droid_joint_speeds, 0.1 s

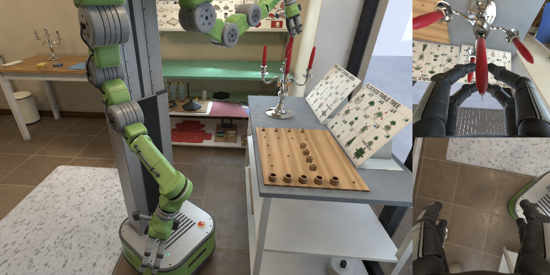R joints 8 -27 55 46 128 100 7, 340 -328 678, -20 -34 -92, -75 66 -8, 126, tips 18 -74 147, 18 74 147, -18 74 147, -18 -74 147. L joints 82 63 39 20 64 -135 -74, 227 836 1204, 26 23 -94, -67 74 0, 15, tips 19 16 146, 18 -16 146, -18 -6 143, -18 7 143. Torso joints 727. Base. Camera 816 -596 1379, -57 66 -49, 76 65 -1

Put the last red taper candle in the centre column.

[0.00, 0.00, 0.00, 0.00, 0.00, 0.00, 0.00, 0.00, 0.000, 0.000, 0.000, 0.000, 0.000, 0.000, 0.000, 0.000, 0.000, 0.000, 0.000, 0.000, 0.02, -0.60, 0.50, 0.25, 0.05, -0.07, 0.03, 1.00, 0.000, 0.000, 0.000, 0.000, 0.000, 0.000, 0.000, 0.000, 0.000, 0.000, 0.000, 0.000, 0.001, 0.000, 0.000, 0.00]
